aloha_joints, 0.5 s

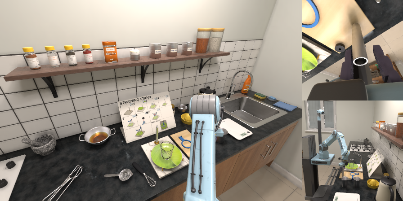R joints 37 48 -20 84 -4 68 -48, 432 -433 108, -10 6 -99, -50 -87 0, 36. Torso joints 576. Base. Camera 22 145 731, 79 -38 -48, -43 -90 0
[0.645, 0.837, -0.344, 1.462, -0.070, 1.179, -0.846, 0.50, 0.576, 0.000, 0.000, 0.000]

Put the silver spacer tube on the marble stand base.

[0.646, 0.840, -0.343, 1.462, -0.068, 1.173, -0.845, 0.00, 0.576, 0.000, 0.000, 0.000]
